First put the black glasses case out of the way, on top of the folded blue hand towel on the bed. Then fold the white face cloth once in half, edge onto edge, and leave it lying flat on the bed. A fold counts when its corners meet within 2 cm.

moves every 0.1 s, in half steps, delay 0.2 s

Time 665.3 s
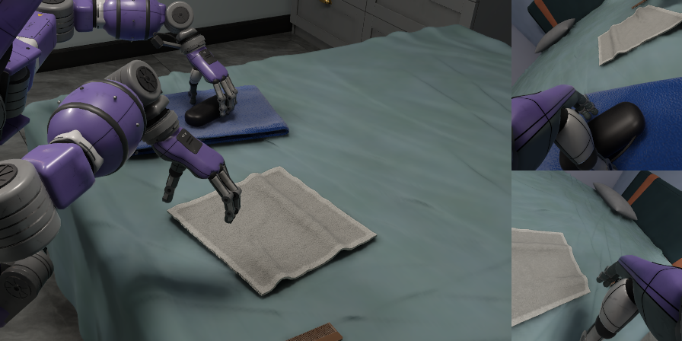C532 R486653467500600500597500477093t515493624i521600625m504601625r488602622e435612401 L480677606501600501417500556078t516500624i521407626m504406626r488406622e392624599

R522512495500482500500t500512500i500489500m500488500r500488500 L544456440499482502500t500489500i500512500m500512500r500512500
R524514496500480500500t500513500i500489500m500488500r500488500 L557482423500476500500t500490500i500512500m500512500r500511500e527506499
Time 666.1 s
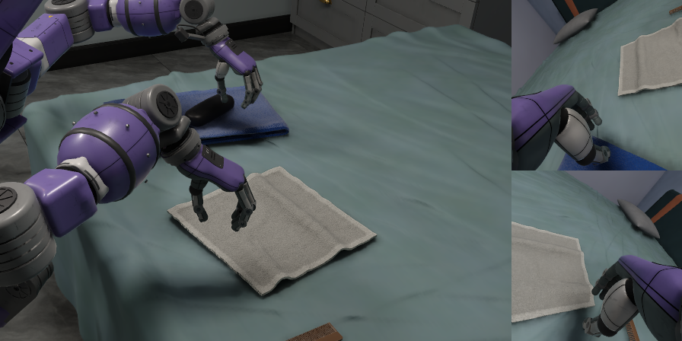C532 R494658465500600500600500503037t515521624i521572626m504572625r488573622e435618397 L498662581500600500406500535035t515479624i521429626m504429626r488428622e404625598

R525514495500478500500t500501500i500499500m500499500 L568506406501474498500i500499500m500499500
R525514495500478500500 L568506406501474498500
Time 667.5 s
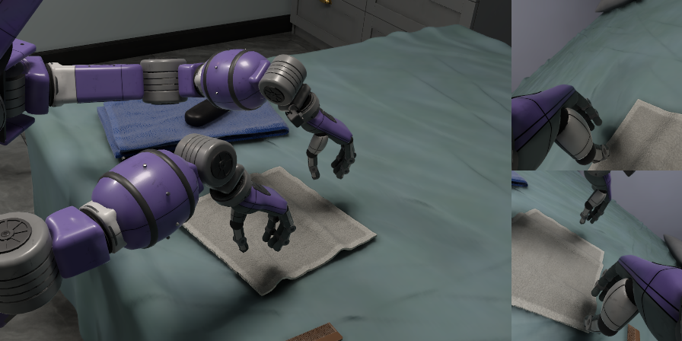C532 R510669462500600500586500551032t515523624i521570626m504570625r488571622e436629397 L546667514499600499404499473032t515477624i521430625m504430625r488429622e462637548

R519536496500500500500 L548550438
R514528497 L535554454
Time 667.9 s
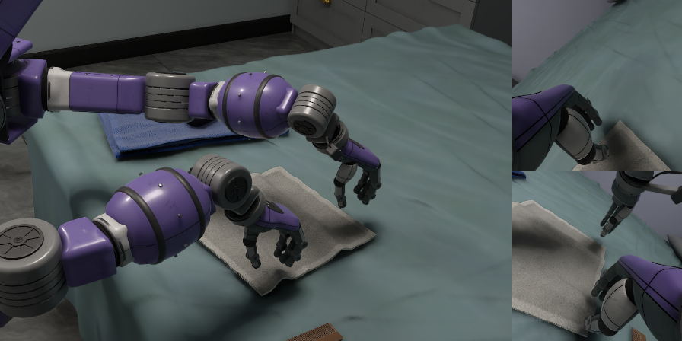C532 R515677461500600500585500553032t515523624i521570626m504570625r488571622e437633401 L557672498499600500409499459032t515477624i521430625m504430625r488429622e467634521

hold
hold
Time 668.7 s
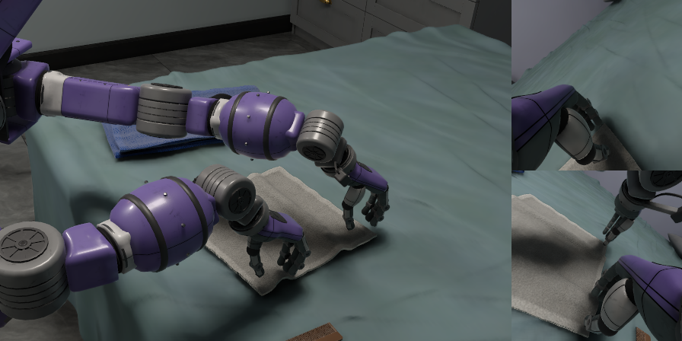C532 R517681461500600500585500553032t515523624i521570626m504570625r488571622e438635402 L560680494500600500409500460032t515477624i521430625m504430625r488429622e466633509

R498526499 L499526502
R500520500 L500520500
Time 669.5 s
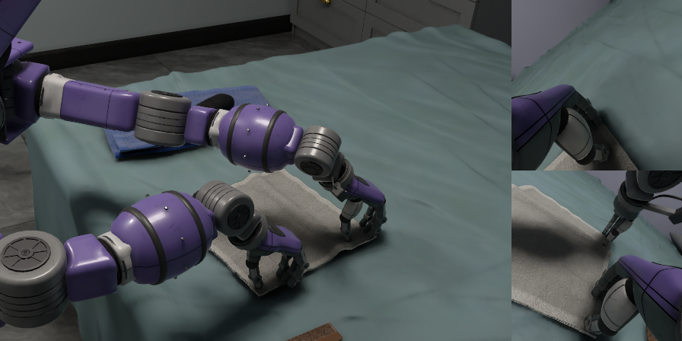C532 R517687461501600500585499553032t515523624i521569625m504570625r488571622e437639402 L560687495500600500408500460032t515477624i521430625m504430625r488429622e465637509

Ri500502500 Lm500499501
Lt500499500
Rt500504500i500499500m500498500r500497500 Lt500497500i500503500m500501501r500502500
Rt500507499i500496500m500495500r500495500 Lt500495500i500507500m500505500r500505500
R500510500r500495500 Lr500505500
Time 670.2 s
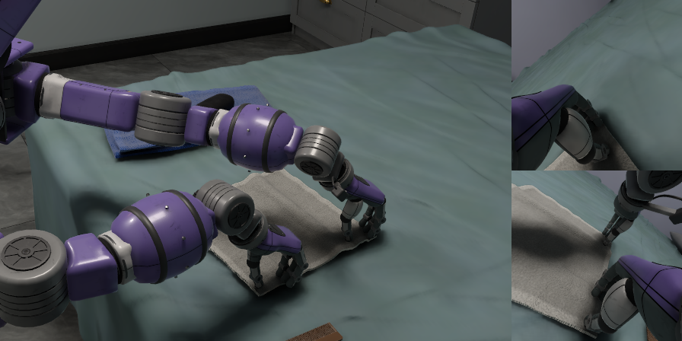C532 R517687461500600500585500553029t515524625i521568625m504568625r488568622e438639402 L560687495501600500408501460028t515475625i521432626m504432625r488432622e465637509

R501508498i500495500m500495500r500495500 L498508499t500495500m500505500r500505500
Rt501501500i500495500m500495500r500495500 Lt500494500i500506500m500505500r500505500
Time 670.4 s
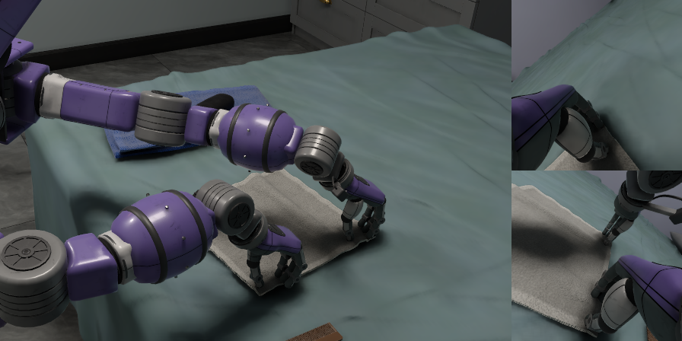C532 R517687461500600500585500553026t514525625i521566625m504566625r488565622e438639402 L560687495501600500408501460023t515473625i521435626m504434625r488435622e465637509

Ri500494500m500494500r500495500 Lt500493500i500506500m500505500r500505500
R498510499i500494500m500494500r500495500 Lt501493500i500506500m500505500r500505500
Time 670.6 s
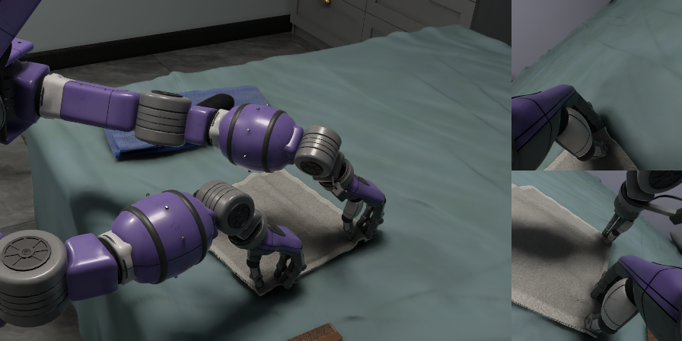C532 R517687461500600500585500553025t514524624i521565626m504564626r488563622e438639402 L560687495501600500408501460020t515472625i521439626m504436625r488437622e465637509

Ri500493500m500494500r500494500 L500510500t501492499i500508499m500506500r500505500
Ri500492499m500493499r500494500 Lt501496499i500508499m500506500r500505500
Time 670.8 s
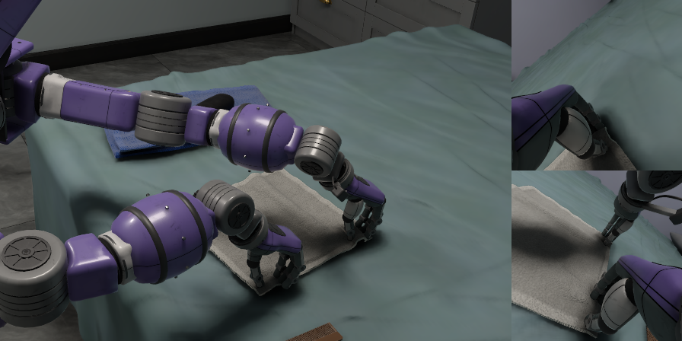C532 R517687461501600500585499553023t515524625i521563626m504562626r488560622e438639402 L560687495501600500408500460016t514471625i521441626m504438626r488440622e465637509

Ri500490499m500493499r500494500 L500508500i500508499m500506500r500506500
Ri500495499m500492499r500494500 Li500507499m500506500r500506500
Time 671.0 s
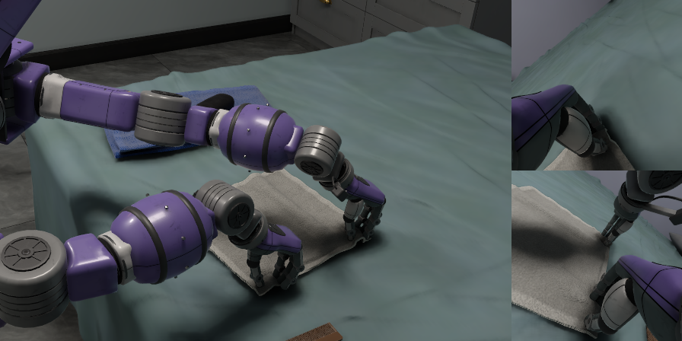C532 R517687461501600500585499553021t515524625i521561627m504559627r488555622e437639402 L560687494500600500408500460010t514469626i521446626m504442626r488444622e465637509

Rm500493499r500494500 Lt501496499m500506500r500506500
Rt500504500i500495498m500497499 Lm500506499r500505500
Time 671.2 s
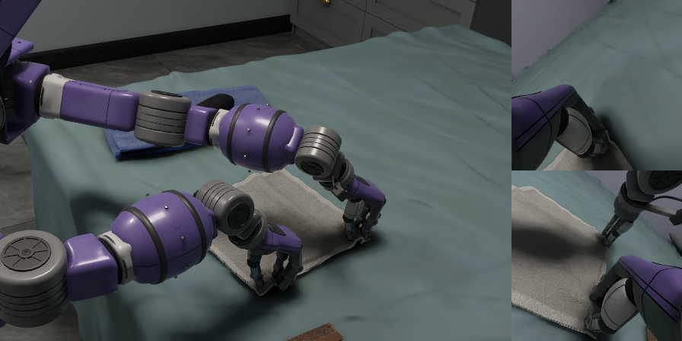C532 R517687461501600500585499553018t515524625i521559627m504556626r487552622e437639402 L560687494500600500408500460007t514470625i521449626m504445626r487447622e465637508

Rt501509498i500490497m500498498 Lt501494499m500502499
Rt501513498i499487497m501497498 Lt501489497i499504498m501502498
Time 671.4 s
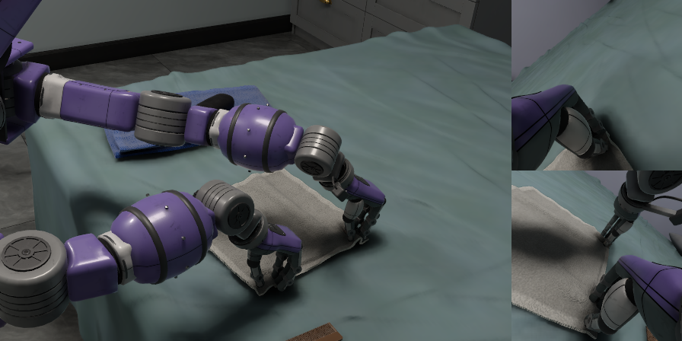C532 R517687461501600500585499553016t515524625i521559627m504552626r487548622e437639402 L560687494500600500408500460005t514470625i521452625m504448626r487451622e465637508

Rt501513497i499487496 Lt501484496i499506497m501503498
L501508503t501483496
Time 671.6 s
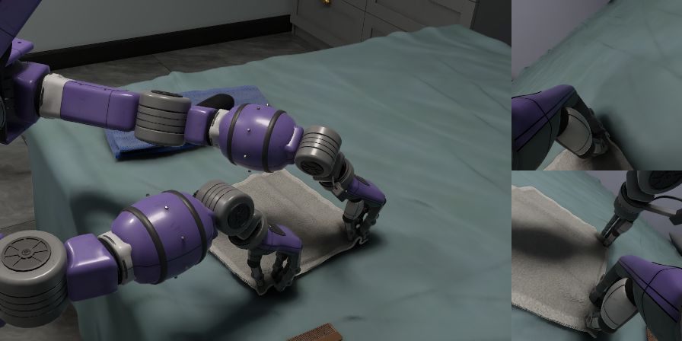C532 R517687461501600500585499553012t515528624i522557627m504552625r487547622e437639402 L560687494500600500408500460005t515470626i521452625m504449626r487453622e465637508

R498510496t500507498i499488496m500497499 Li499506498
hold
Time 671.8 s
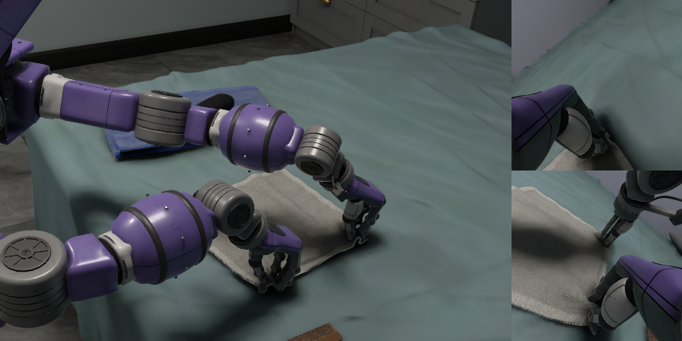C532 R517687461501600501585499553003t515534623i521554626m505551625r488547622e437639402 L560687494500600500408500460003t515470625i521453624m504449625r487453622e465637508

Lm500503499
Rm500496499
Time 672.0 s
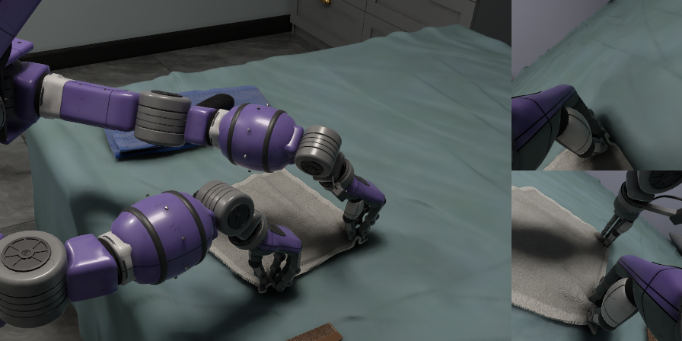C532 R517687461501600501585499553003t515535623i521553626m505551625r488547622e437639402 L560687494500600500408500460003t515470626i521453624m504450625r487453622e465637508

R497506498 L501506503
R494488501498498503500 L497486508500498500500
R491462506t501507498i499490496 L493460515500496500500
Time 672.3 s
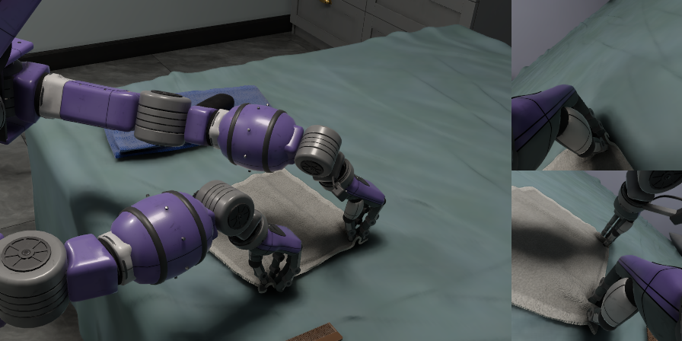C532 R517687461501600501585499553002t515535623i521552626m504550625r488547622e437639402 L560687494500600500408500460003t515469626i521452625m504450625r487453622e465637508

R485432519498498503500 L488430523500494500500
R478414526499496502500i499491497m500496498 L480410530501492498500
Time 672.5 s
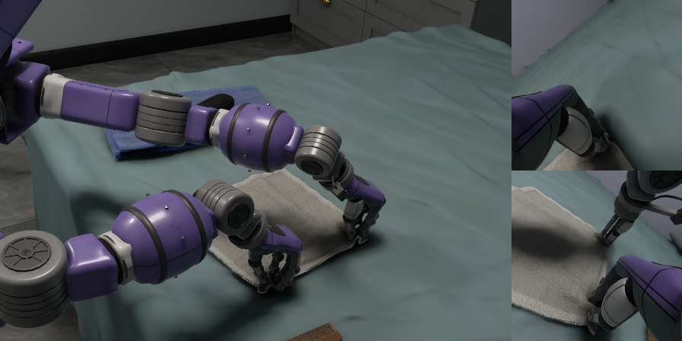C532 R517686461500600500585500553001t515534623i521551626m504550625r488547622e438638402 L560686495500600500409500459003t515468626i521452625m504450625r487453622e466637510

R472410536 L474408540501490498500
R466416545500496500500 L466414549500490500500
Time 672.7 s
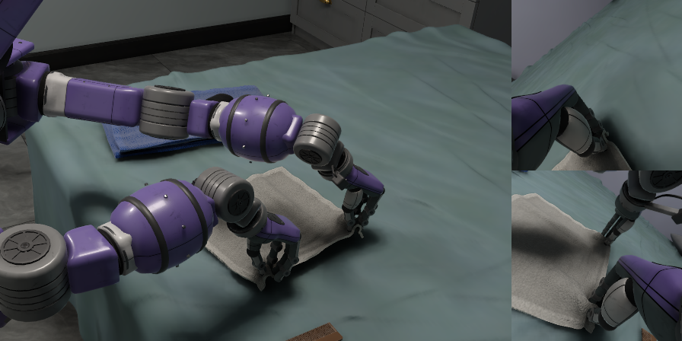C532 R516682462500600500585500553001t515534623i521551626m504550626r488547622e438635402 L559682496500600499409499458003t515468626i521452625m504450625r487453622e466636516

R457432555499496502500t500508498 L457430558499490502500
R450446566499494502500 L450444570502490501500e486492591
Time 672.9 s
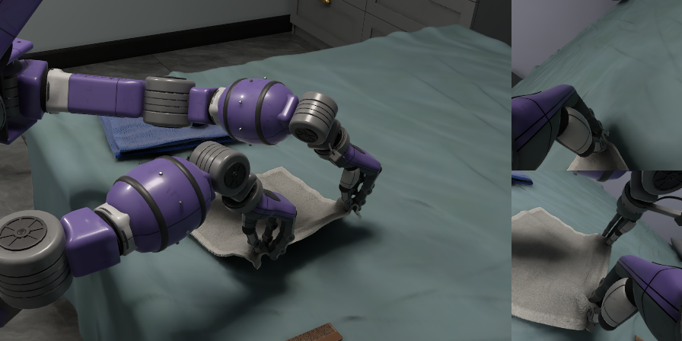C532 R513671466499600500584501555001t515534623i521551626m504550625r488547622e438630403 L556671500501600500411500455002t515468626i521452625m504450625r487453622e467634523

R446478572 L444476576502488501500e481502595
R445506574500496500500i499491497 L442504579501488503500
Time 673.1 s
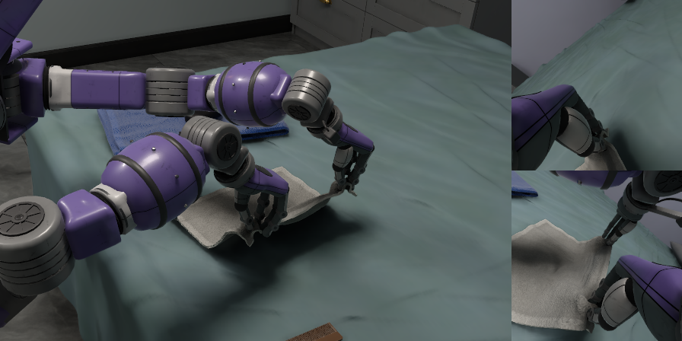C532 R510665470499600499583501556001t515534623i521550626m504550625r488547622e439626404 L553665504501600500412500453002t514468626i521452625m504451624r487453622e466633531

R443536573502496501500 L443534577499488502500
R446552568502496501500 L446552572499490502500
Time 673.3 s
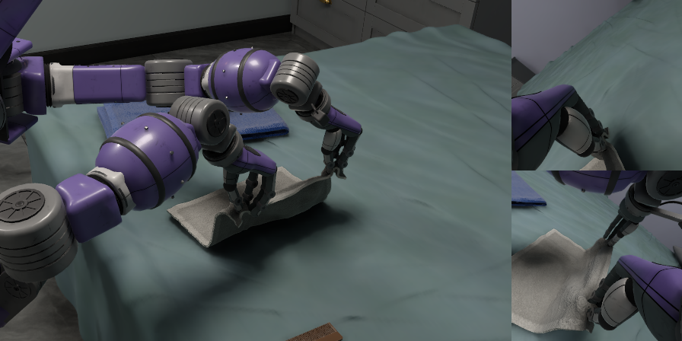C532 R503660479499600499582501557001t515534624i521550626m504550625r488547622e439623406 L546660513501600500414501449001t514468625i521452625m504451624r487453622e464633540

R451566564500496500500 L450564566500492500500
R455568559500496500500 L454570563502492501500
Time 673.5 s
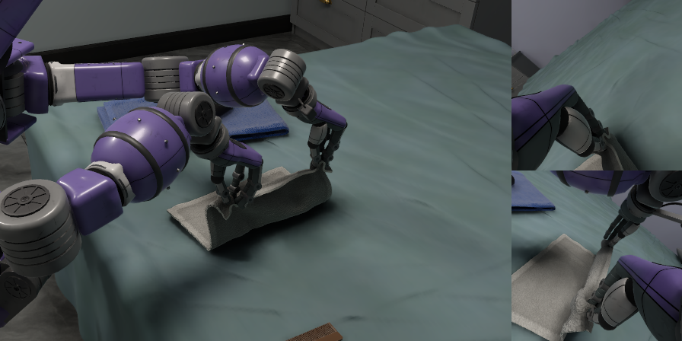C532 R499661485499600499581501558001t515534624i521550625m504550625r488547622e440624408 L542661518500600500416500446001t514468625i521452625m504451624r487453622e461636550

R458570554500496500500m501496499 L459570557502492501500
R460568550 L461568553
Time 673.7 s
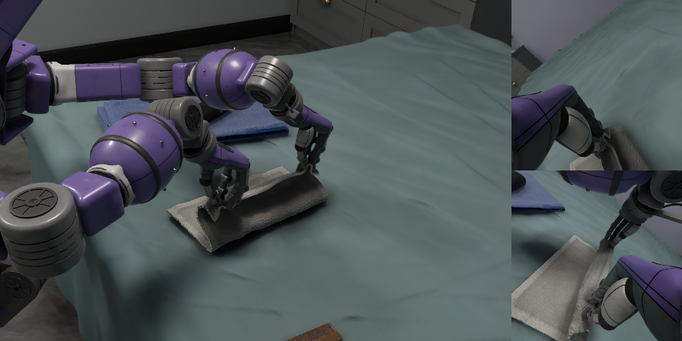C532 R492669493499600499580501559001t515534624i521550625m504550625r488547622e440627411 L535669527501600500418500443001t514468625i521452625m504451624r487453622e457641558

R469554540500498500500 L470552543499496502500
R479538525t500509498m500496498 L480536530499496502500
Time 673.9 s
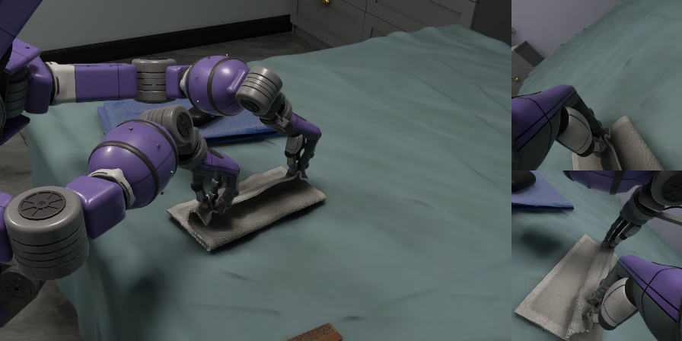C532 R488676499499600499580501560001t515534624i521550625m504550625r488547622e441630414 L531676532500600500419500441001t514468625i521452625m504451624r487453622e453644564

R491520511 L489520517
hold
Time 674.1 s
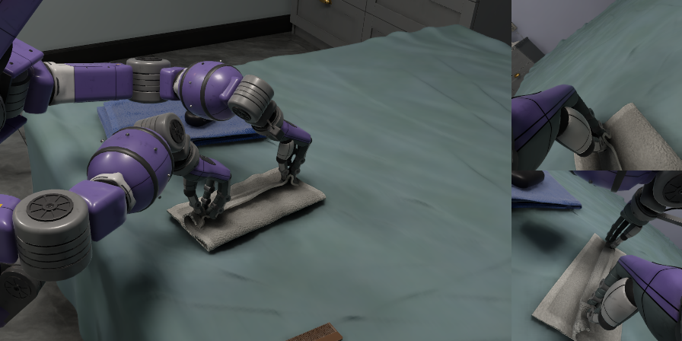C532 R484682503499600499579501561001t516534624i521549625m504549626r488547622e442633417 L528682537500600500420500440001t514468625i521452625m504451624r487453622e449646569

R500502500
Rt501510497i499491497m500495498
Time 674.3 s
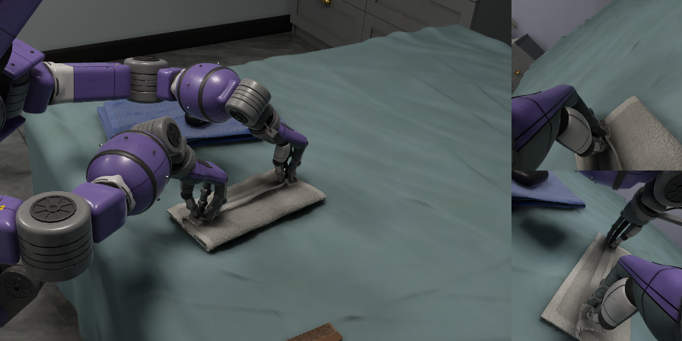C532 R483684505499600499579501561001t515534624i521549625m504549626r488547622e442634418 L526684539500600500421500439001t514468625i521452625m504451624r487453622e447647570

Rm500496498
R497500498t500506498i500497499m500501499r499505500 L502500504t502490496i500501499m500497500r499495500
R494500494t500497500i500510501m500512500r499513500 L507500507t502500498i501487502m500487501r500487500
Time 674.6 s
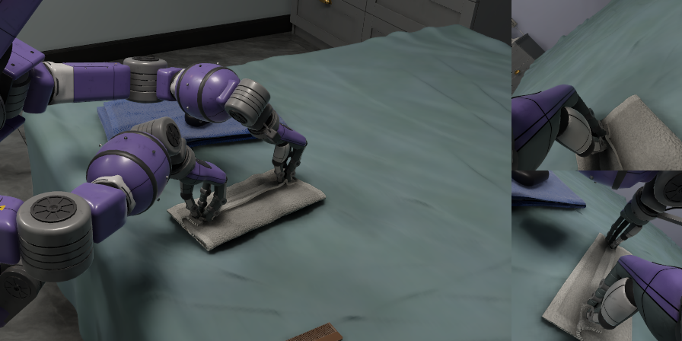C532 R483685505499600499579501561001t515534624i521549625m504549626r488547622e442634418 L526684539500600500421500439001t514468625i521452625m504451624r487453622e447647570

R492502490t500490501i500518500m501519500r499521500 L509500508t502508499i500481501m500483501r499479500
R492502490t500488500i499519499m501516499r500516500 L511500509t501510500i500482501m500487500r500485500
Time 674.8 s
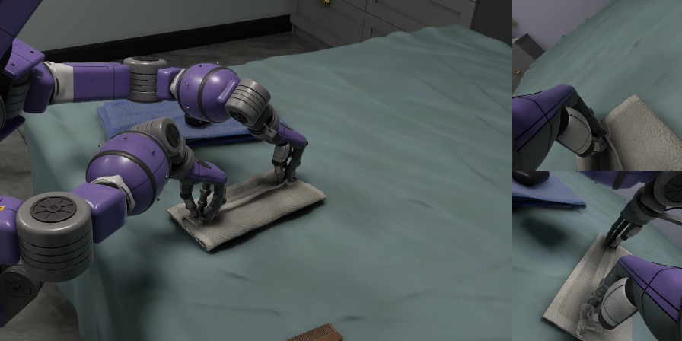C532 R483684505500600499579501561002t515534624i521551626m503551626r487549622e442634418 L526684539499600500421499439002t513468625i521451625m504449624r487451622e447647570

R494500491t500491500i499517498m501513499r501509499 L508500505i500485499m500489500r501492499
R493500496t500494500i499512498m500508499r501506500 L506502506i500490499r501494500
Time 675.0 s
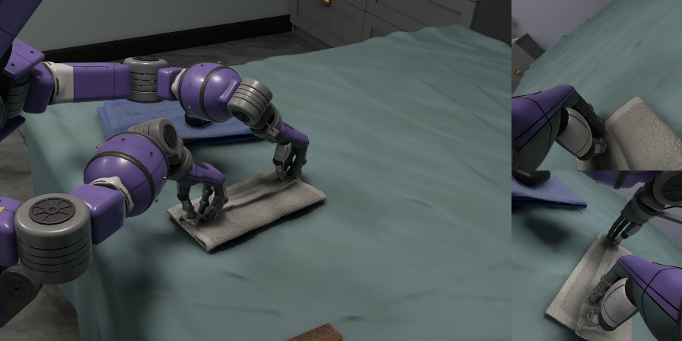C532 R482685504499600499579501561017t515530624i521561626m504562626r486562622e442634417 L527684540500600500421499439016t515470624i521440626m504438625r487438622e447647570

R487500508500498500500i500508499 L495502516i500496500
R479500522i501501501m500501501 L484502528e481488526
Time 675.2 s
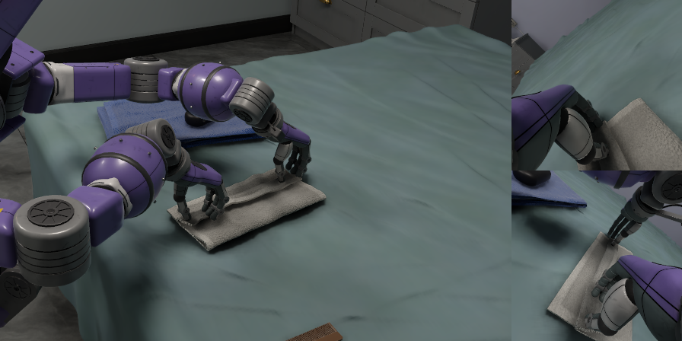C532 R481685503499600499579501561028t515525624i521569625m504567625r487567622e441634416 L528684541499600500421499439027t515475624i521433626m504434625r487434622e448647570

R469500533t500505500i501500501m500500501r500499500 L474500536501498498500i500502500r500498500
R468500534502500501500t501514498i500495501m500497500 L472498539
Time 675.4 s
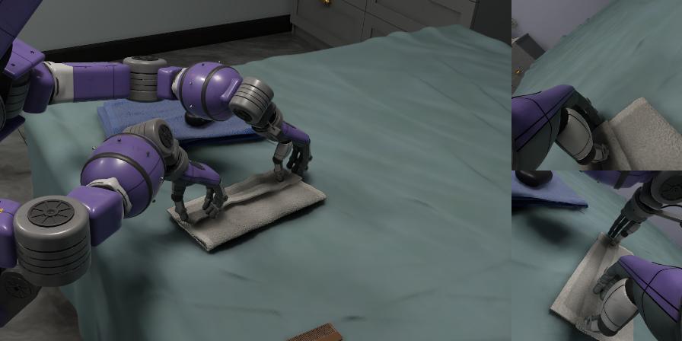C532 R480685504500600499579501561035t515523624i520575624m504572624r487570622e441634416 L528685542500600500421500439033t515477624i521428625m504430625r488431622e447647571

R468496534t502524494i500490498m500495498 L473496537
R470490531t502522493i500489498m500494498 L477488535
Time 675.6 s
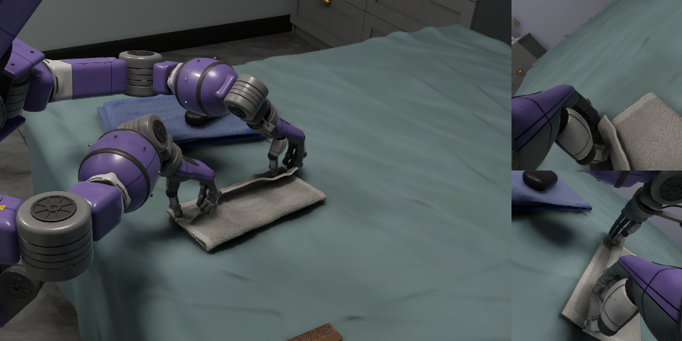C532 R476685508499600499579501562034t515524624i521575625m504571625r487570622e442634418 L525684546500600500421501438033t515477624i521429625m504430625r488429622e444645574

R475468527t500510497i500493499m500496499r500498500 L480470527
R484450521t498481505i500504502m500503502r500502500 L484450521
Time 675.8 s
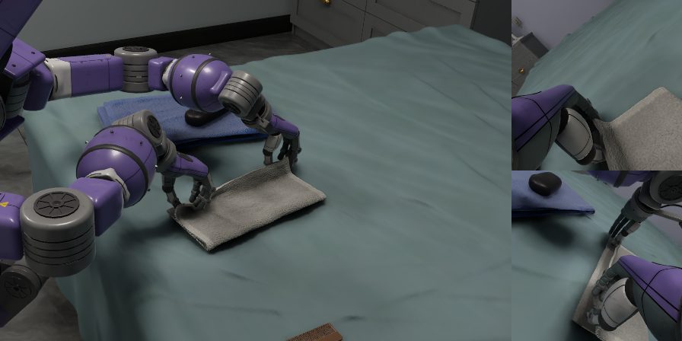C532 R474684510499600500579501562021t516534623i521571625m504569625r487569622e442634420 L523684549500600501421501438032t515477624i521430625m504430625r488429622e441644577

R490446512t498477506 L490446512
R492452509 L491450511
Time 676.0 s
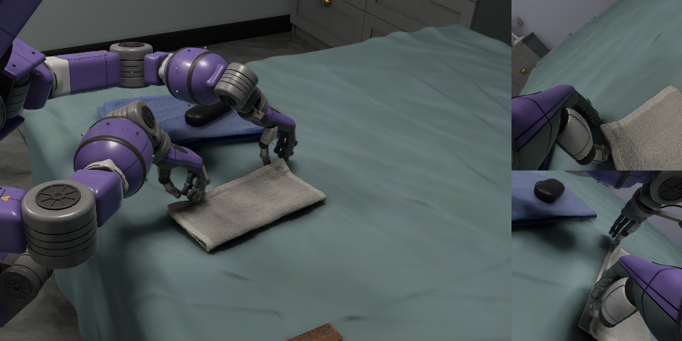C532 R471680514499600500579501562005t517546619i521564624m504566623r487568622e442633423 L520680553501600500421501438032t515477624i521430625m504430625r488429622e439643580

R497470505 L494470506
R499488502 L499488502
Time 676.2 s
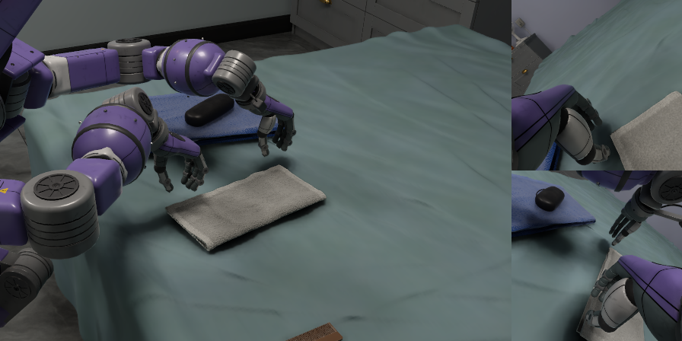C532 R470675515499600500579501562027t515527624i521569625m504570625r487570622e442630424 L519675554500600500421501438032t515477624i521430625m504430625r488429622e438641581

hold
hold
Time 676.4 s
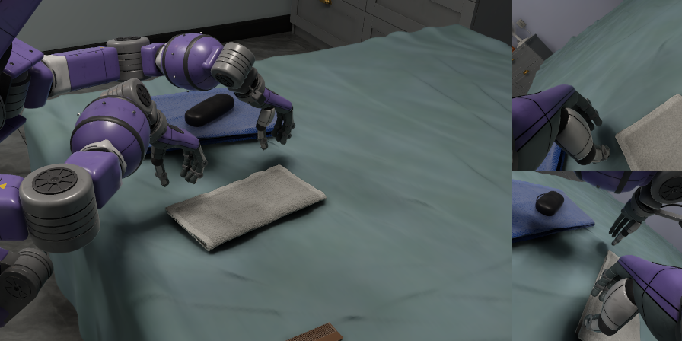C532 R469672515499600500579501562031t515524624i521570626m504570626r487571622e442628425 L519672555500600500421501438032t515477624i521430625m504430625r488429622e438640581

R498492482501502498500t500498500i500502500m500502500r500502500 L496492507500504500500t500502500i500497500m500497500r500498500
R495482461501506498500t500493500i500507500m500507500r500507500e496474466 L492482516500508500500t500507500i500492500m500492500r500492500
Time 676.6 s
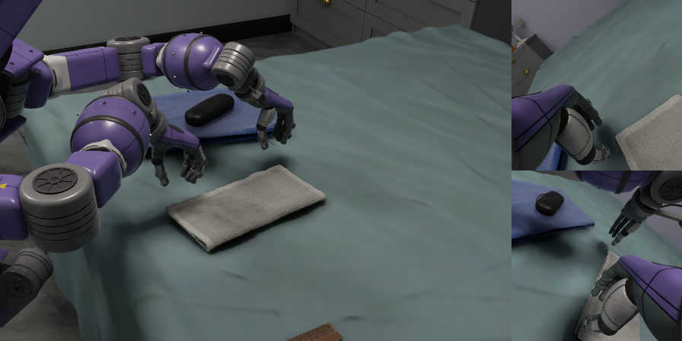C532 R469672515499600500579501562032t515523624i521570626m504570626r487571622e442627425 L519672555500600500421500438032t515477624i521430625m504430625r488429622e438640581

R489468436500512500500t500488500i500512500m500513500r500512500e492466440 L487470527500512500500t500513500i500486500m500487500r500488500
R486462419500516500500t500484500i500516500m500516500r500516500e486466429 L485462538500514500500t500517500i500483500m500483500r500483500
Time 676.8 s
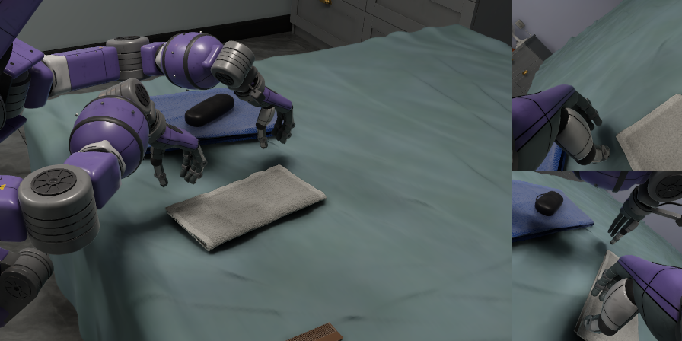C532 R469671513500600500579500561034t515523624i521571626m504571626r487572622e442627423 L518671555500600500420500440034t515478624i521429625m504428625r488428622e437640582

R483458408500516500500t500482500i500518500m500518500r500516500 L482454543500516500500t500518500i500482500m500482500r500483500
R483454405498516499500t500481500i500516500m500518500r500517499 L479450546500518500500t500519500i500482500m500482500r500484499
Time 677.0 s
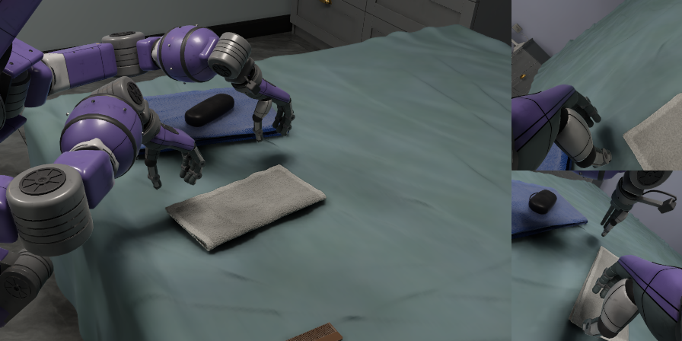C532 R468669508500600500581500558044t515518624i521576626m504577626r487577622e441623418 L517669557500600500418500442045t515483625i521423625m504423625r488422622e435638584

R482456407498516499500t500481499i500517499m500518500r500515500 L481454545500518500500t501518498i500483499m500482500r500485500
R485460414499516502500t500487498i500512498m500513499r500514500 L485460538499514502500m500488500r500490500
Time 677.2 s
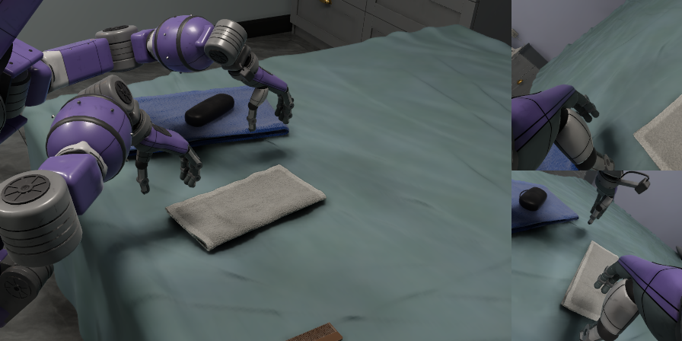C532 R467665499500600501585499553065t515507625i521587626m504587626r487588622e440621410 L516664562500600500415500447068t515494625i521411625m504411625r488411622e432636586

R488468430499512502500r500509500 L486468529499512502500r500493500
R492476450499508502500i500502499 L490478520500508500500r500496500
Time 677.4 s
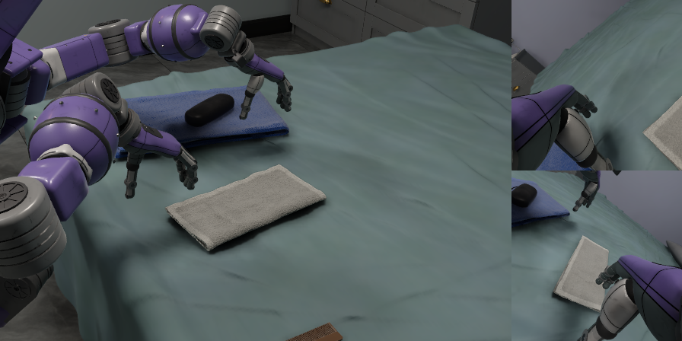C532 R464659487501600501588499547095t515492624i521601625m504602626r487600622e437618401 L513659568500600500411500454096t515508624i521397625m504397625r488399622e428634589

R495488475m500501500 L495490511
R499496490500502500500
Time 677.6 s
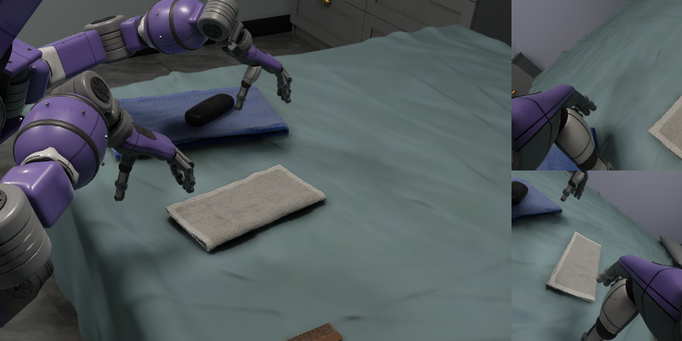C532 R463656482501600501590499544096t515489623i521603625m504606625r487605622e434616395 L512656570500600500410500456096t516511623i521394624m504394625r488396622e426633590

R500500500
hold
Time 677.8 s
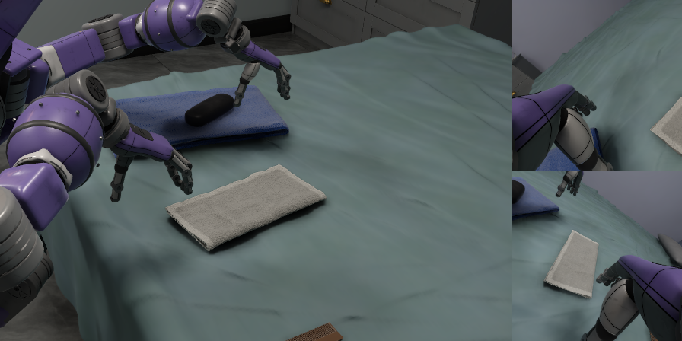C532 R463655478500600500590499543096t515488623i521601626m504606625r487606622e432616392 L511655571500600500409500458096t516512623i521394624m504394625r487393622e424632591

hold
hold
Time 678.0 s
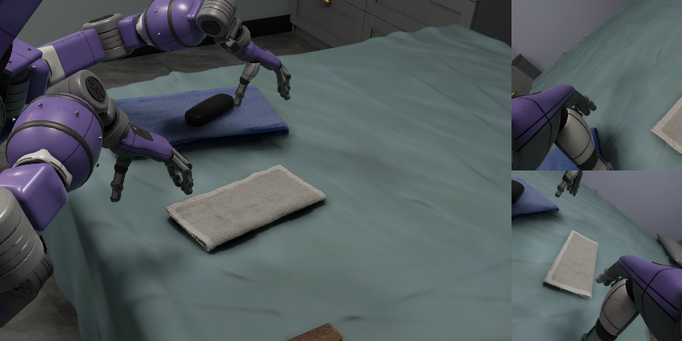C532 R463655478501600501591499542096t515488623i521601626m504607625r487607622e432616392 L511655571500600500409500458096t516512623i521394624m504394625r487393622e424632591

hold
hold
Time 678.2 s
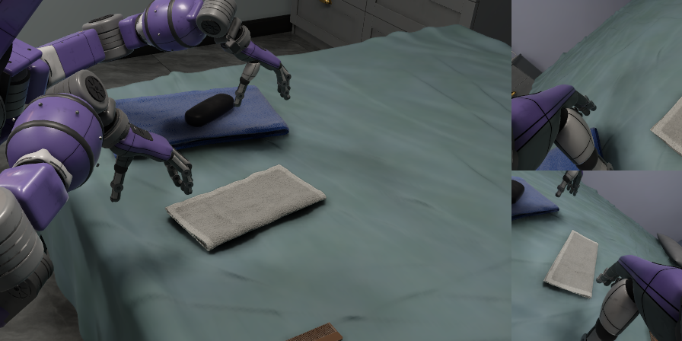C532 R463655478501600500591499542096t515488623i521602626m504607625r487607622e432616392 L511655571500600500409500458096t516512623i521394624m504394625r487393622e424632591

hold
hold
